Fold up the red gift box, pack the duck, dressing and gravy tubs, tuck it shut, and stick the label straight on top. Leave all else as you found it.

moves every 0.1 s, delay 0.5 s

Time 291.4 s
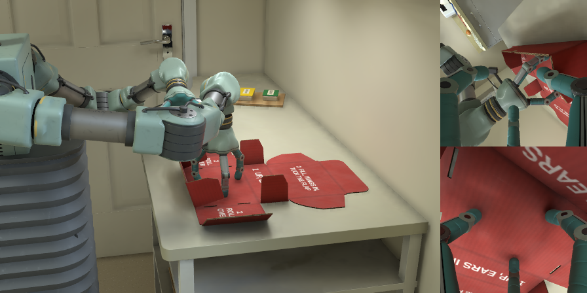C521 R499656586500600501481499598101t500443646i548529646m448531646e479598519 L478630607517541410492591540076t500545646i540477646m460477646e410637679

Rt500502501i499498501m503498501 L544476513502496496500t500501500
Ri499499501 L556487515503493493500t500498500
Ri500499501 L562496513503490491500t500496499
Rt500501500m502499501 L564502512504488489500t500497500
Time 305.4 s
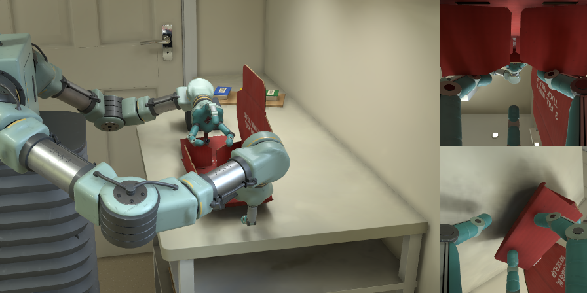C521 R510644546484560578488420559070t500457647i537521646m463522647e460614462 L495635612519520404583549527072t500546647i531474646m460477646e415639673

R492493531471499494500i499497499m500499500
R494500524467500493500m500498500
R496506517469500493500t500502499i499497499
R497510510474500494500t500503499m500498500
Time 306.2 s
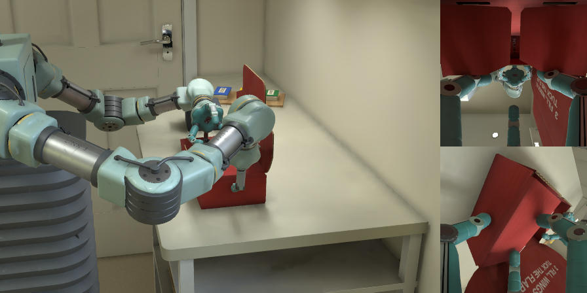C521 R506639567488581557484442580071t500456647i537522646m463523647e471604477 L495635613519520404583549527072t500545647i531474646m460477646e415639673

R500508496t500499501
hold
Rt500499500i500499500
hold
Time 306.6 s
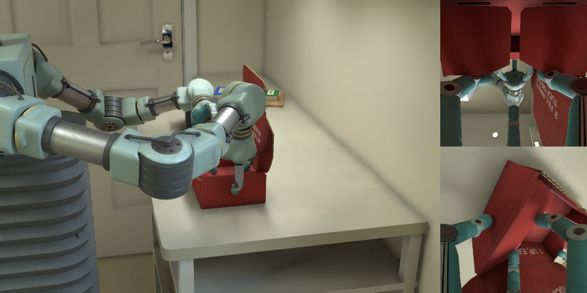C521 R506644567492591541482458589069t500458646i537521646m463521647e474600483 L495635613519520404583549527072t500545647i531474646m460477646e415639673

hold
R501504500495500498500t500509500i493496500m507495500
R503507501491500496500t500512500i490494500m510494500
R505509502486500494500t500512500m510493500
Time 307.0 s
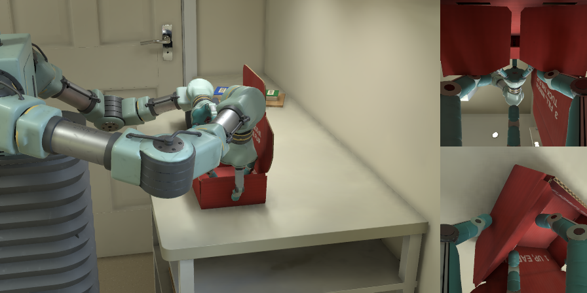C521 R506646566492592539482461590070t500457647i537521646m463522647e475600483 L495635613519520404583549527072t500545647i531474646m460477646e415639673

R506510502485500493500t500498500i490493500m511493500
R505509502485500493500i490493500m511493500
R505510502486501494500i490493500m511493500
R505508500487501494500i489493500m511493500
R505507500488501494500t500506499i494496497m506496497
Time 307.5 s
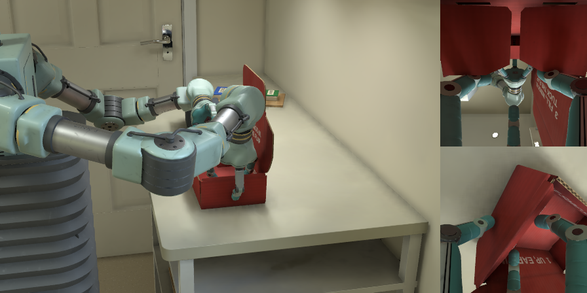C521 R506648566494594532481467592057t500465647i531519647m468519647e476598487 L495635613519520404583549527072t500545647i531474646m460477646e415639673

R505506498490501495500t500519495i482488489m518488489
R506505498492501496500t500529490i472482480m527482479
R504503497495501497500t500526489i472482479m528481478
R502500497t500524490i475483481m521483483
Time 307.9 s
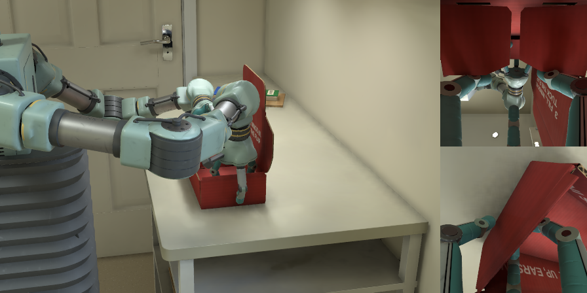C521 R509652567503599513479487597041t500462647i520513647m482512648e478594495 L495635613519520404583549527072t500545647i531474646m460477646e415639673

R500499498t500522490m517486486
R500498498t500520491
Rt500520491i478487483m518487486
R499498499i477487482m518487485
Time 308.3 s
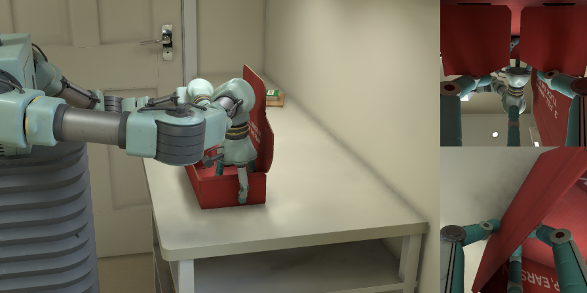C521 R511654566508600503480498598015t500474644i509508642m497507640e479592499 L495635613519520404583549527072t500545647i531474646m460477646e415639673

Rt500519491m519487485
R499499499t500520490i476487481m519487483
Rm520487483
hold
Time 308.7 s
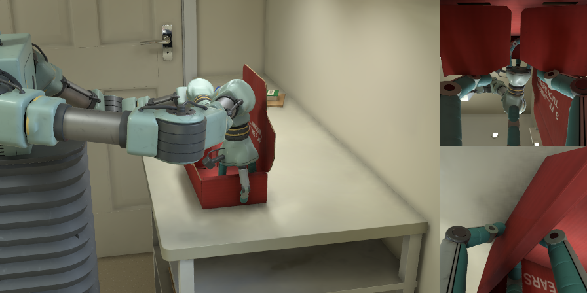C521 R512654565509600502480500598006t500480643i508504642m498504640e479592499 L495635613519520404583549527072t500545647i531474646m460477646e415639673

Rm520487483
hold
hold
L499497499e503502495
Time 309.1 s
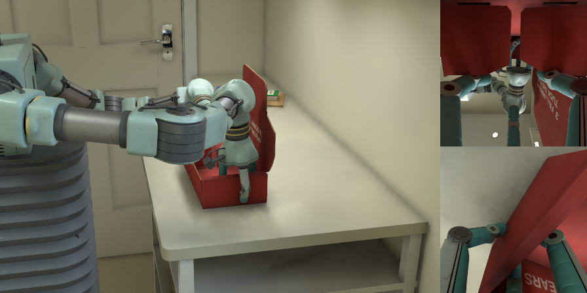C521 R512654565509600502480499598005t500481643i507503642m498503640e479592499 L495635613519520404583549527072t500545647i531474646m460477646e415639673

L499489498
L499478498
Ri475487480 L499471498t500501500i506500500m499499500
L499475499
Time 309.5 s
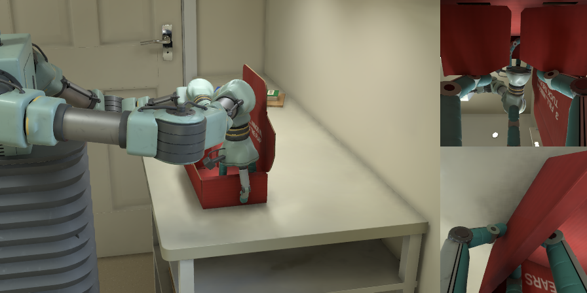C521 R512654565509600502480499598004t500481643i508503643m498503640e479592499 L495635613519520404583549527072t500545647i531474646m460477646e415639673

hold
Rt500518490m521487482
hold
hold
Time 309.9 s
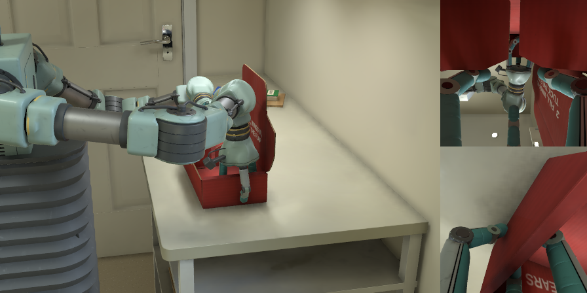C521 R512654565509600502480499598003t500483643i508503643m498503640e479592499 L495631612520520404583549527076t500546647i539477647m460477646e416638673

hold
Rt500518491m520487483
L498498499
hold
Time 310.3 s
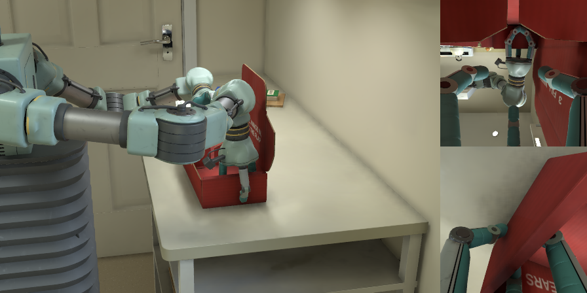C521 R512654565509600502480499598003t500483643i508502643m498502641e479592499 L495627612520520404583549527078t500547647i541476646m459477646e417637673

Ri475488480 L498498499
Rt500517491i476488481m519488484
Rt500516492i477489482m518488485
Ri477489483
Rt500515492i478489483m517489486 L497498498501500500500t500504500i503498500m496498500
Ri478489484m517489487 L489495491508503500500t500513500i511494500m489494500
Rt500515493i479490484m516489487 L480492482516506500500t500520500i517490500m483490500
Rt500514493i479490485 L470487472525509499500
Rm516490488 L464486466530510499500
R499498499i480490485m515490488 L464487462533511499500
Rt500514493m516490488 L468491458534511499500
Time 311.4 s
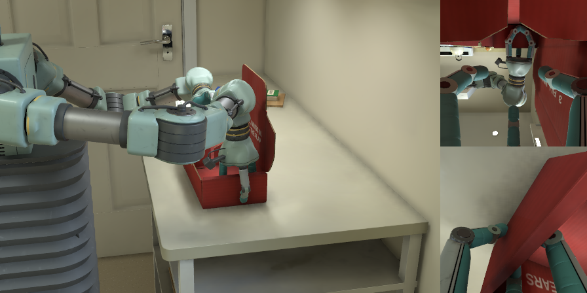C521 R512654565509600502480500598003t500483643i508502643m498503641e479592499 L495626612520520404583549527082t500549647i542475646m458476646e416636674

Ri480490486m515490489 L476497453534511499500
Rt500513494 L482502449534511499500
Ri481491487 L485506446534511499500
L486507445535511499500
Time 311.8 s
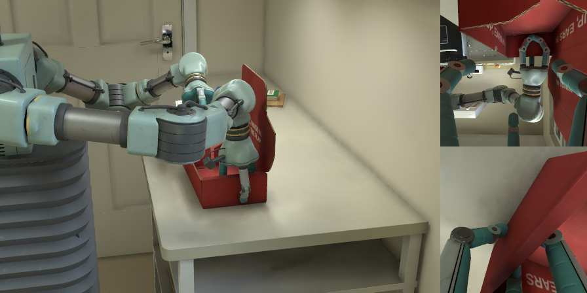C521 R512654565509600502480500598003t500483644i508503644m498503641e479592499 L483623601509552415587537532118t500567647i558466647m442467646e421625678

Ri481491487m514491490 L486507445535512499500e552447429
Rt500512494i482491488 L487508445534511499500
Ri482492488m513491490 L492511445532511500500
Rt500511495i483492489m512492491 L498514447530510499500
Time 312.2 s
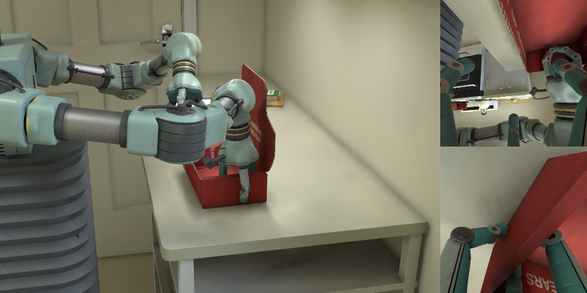C521 R512654565509600502480500598004t500482644i508503644m498502642e479592499 L476625585500582442592523533119t500567647i558466646m442466646e438608669

L508515459521507499500
Ri484492489m512492492 L514514474
L513509489
Rm511492492
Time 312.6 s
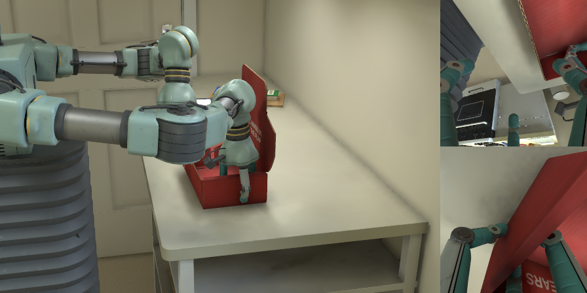C521 R512654565509600502480500598004t500482644i508503644m498503642e479591499 L471629567496598481596509526119t500567647i558466646m442466646e455590643

Rt500510495i484493490
Rt500510496i485493491m511493493
Rm510493493
Ri485494491 L499499500
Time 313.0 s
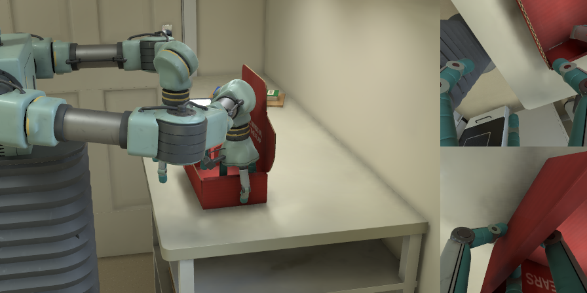C521 R512654564509600502480499598004t500482644i508503644m498503642e479591499 L475634556496600500598504522119t500567647i558466646m442466646e458583623

Rt500509496i486494491m510493493
Rt500508497i487495493m508494495 L499501501
Rt500507497i488495493 L499505501500499500500
Ri489495494m507495496 L499508501500498500500
